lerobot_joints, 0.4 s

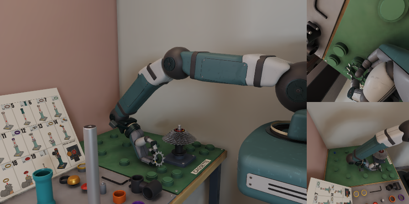R joints 6 77 56 106 0, 466 -25 57, -99 10 10, -10 1 -99, 1, tips 18 33 107, 19 55 107, 7 44 71. Torso joints 646. Base. Camera 4 632 405, 58 -79 -20, -81 -59 -1
{"j1.pos": 5.6, "j2.pos": 76.7, "j3.pos": 56.5, "j4.pos": 105.6, "j5.pos": -0.1, "grip.pos": 1, "thumb_x.pos": 17.6, "thumb_y.pos": 33.5, "thumb_z.pos": 107.4, "index_x.pos": 18.8, "index_y.pos": 54.6, "index_z.pos": 107.4, "middle_x.pos": 6.7, "middle_y.pos": 43.5, "middle_z.pos": 70.5, "t1.pos": 645.9, "forward.pos": 0.0, "left.pos": 0.0, "turn_left.pos": 0.0}

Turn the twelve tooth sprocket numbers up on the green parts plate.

{"j1.pos": 5.7, "j2.pos": 77.6, "j3.pos": 55.0, "j4.pos": 106.3, "j5.pos": -0.1, "grip.pos": 0, "thumb_x.pos": 18.0, "thumb_y.pos": 36.4, "thumb_z.pos": 106.3, "index_x.pos": 18.8, "index_y.pos": 55.4, "index_z.pos": 107.4, "middle_x.pos": 6.7, "middle_y.pos": 43.6, "middle_z.pos": 71.2, "t1.pos": 645.8, "forward.pos": 0.0, "left.pos": 0.0, "turn_left.pos": 0.0}
